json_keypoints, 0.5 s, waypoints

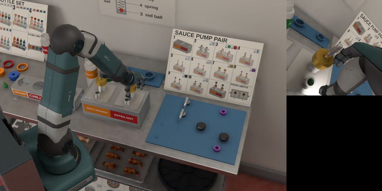R 493 167 169, 0 0 -100, 94 33 0, 62, tips 15 8 124, 21 85 125, 4 85 125. Base. Camera -166 -826 1350, 41 57 -71, 80 -61 -3
{"arm": {"points": [493.3, 166.8, 289.5, 454.9, 153.4, 169.4, 532.0, 180.2, 169.6], "thumb": [15.3, 8.3, 124.1], "index": [20.6, 84.6, 125.1], "middle": [4.0, 85.2, 124.9]}, "base": [0.0, 0.0, 0.000]}

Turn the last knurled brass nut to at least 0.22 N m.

{"arm": {"points": [511.2, 222.7, 289.7, 473.6, 205.4, 169.8, 548.1, 239.7, 169.5], "thumb": [15.5, 8.9, 124.1], "index": [20.6, 84.5, 125.2], "middle": [4.2, 86.0, 125.3]}, "base": [-0.1, 0.0, 0.001]}
